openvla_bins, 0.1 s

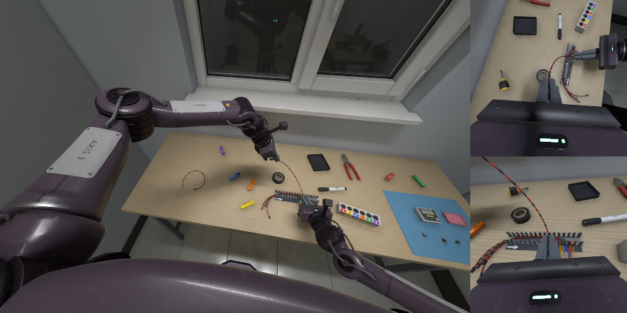R 309 190 696, 4 -33 94, 100 4 -3, 3. L 175 6 661, 56 53 63, -2 77 -63, 2. Camera 712, 0 -63 -77

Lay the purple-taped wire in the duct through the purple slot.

132 130 129 129 131 133 9 134 129 130 128 127 129 9
